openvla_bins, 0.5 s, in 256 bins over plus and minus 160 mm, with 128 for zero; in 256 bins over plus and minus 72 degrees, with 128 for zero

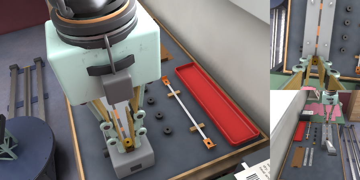R -16 90 413, 11 68 72, 94 -30 15, 17. Camera 1245, -11 -68 -72

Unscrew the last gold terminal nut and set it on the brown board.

128 128 128 122 92 90 40
